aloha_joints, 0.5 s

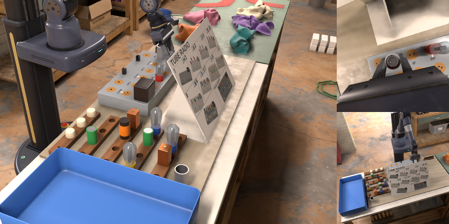R joints -13 34 104 -7 19 12, 524 94 116, 40 5 -91, 11 -99 -1, 38. Torso joints 513. Base. Camera 1097 -1101 750, -36 74 -57, 89 46 4
[-0.218, 0.586, 1.810, -0.121, 0.330, 0.217, 0.34, 0.513, 0.000, 0.000, 0.000]

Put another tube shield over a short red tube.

[-0.219, 0.587, 1.811, -0.123, 0.329, 0.220, 0.48, 0.513, 0.000, 0.000, 0.000]
